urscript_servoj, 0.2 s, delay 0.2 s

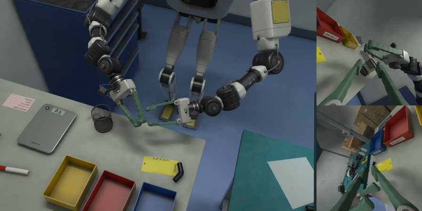R joints 81 17 -43 72 -38 -13 100, 814 -8 161, 58 72 -38, 27 -61 -75, 13. L joints 69 22 -46 74 -22 16 80, 753 14 129, 51 -86 -3, -63 -40 67, 42. Torso joints 410. Camera 1388 244 1042, -60 -19 -78, -33 94 2
servoj([1.4173, 0.3013, -0.7419, 1.2640, -0.6698, -0.2258, 1.7414]) # right
rq_move(229) # right
servoj([1.2121, 0.3916, -0.8084, 1.2865, -0.3897, 0.2710, 1.3939]) # left
rq_move(168) # left
set_torso([0.410])

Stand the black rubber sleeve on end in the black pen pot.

servoj([1.5190, 0.3334, -0.7462, 1.2162, -0.8548, -0.1750, 1.7789]) # right
rq_move(169) # right
servoj([1.2022, 0.4296, -0.7869, 1.4280, -0.3754, -0.0694, 1.4575]) # left
